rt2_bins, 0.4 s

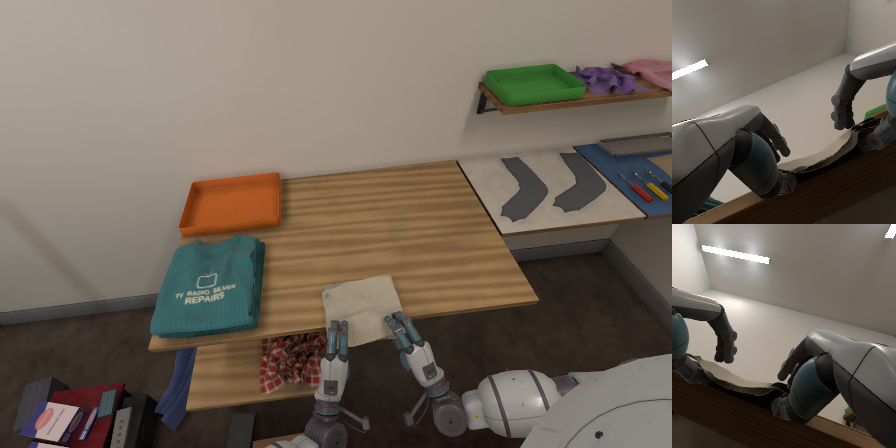R 634 -7 793, 96 28 -3, 3 2 100, 30, tips 22 29 153, 30 80 155, 6 79 155. L 651 131 791, 95 -32 -4, -4 1 -100, 29, tips 21 -30 154, 30 -80 154, 6 -79 154. Base. Camera 196 187 1660, 70 -10 -71, -21 -98 -6

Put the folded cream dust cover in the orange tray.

0 128 128 125 128 128 128 226 128 133 128 128 122 128 128 123 128 128 128 126 128 128 128 226 128 122 128 128 133 128 128 133 128 128 128 128
